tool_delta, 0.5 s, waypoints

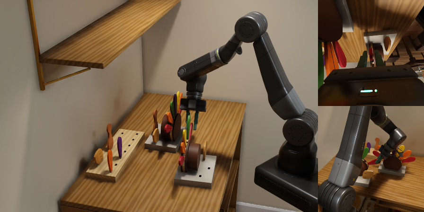R 126 904 1637, -12 84 -53, 97 0 -22, 22. Base. Camera 1046, -1 44 90, 100 2 0

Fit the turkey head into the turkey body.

R497503443500503493532
